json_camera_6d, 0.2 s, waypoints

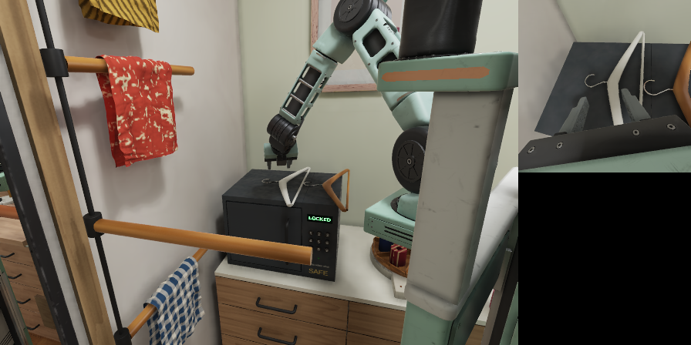R 73 -27 1028, 1 45 89, 100 -7 3, 60. Camera 388, -4 -95 -30
{"arm": {"position": [0.073, -0.027, 1.028], "rotation": [-0.072, -0.888, 0.454, 0.997, -0.068, 0.026], "gripper": 0.060}}

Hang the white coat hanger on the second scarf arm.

{"arm": {"position": [0.086, -0.027, 1.035], "rotation": [-0.022, -0.889, 0.457, 0.999, -0.041, -0.030], "gripper": 0.060}}
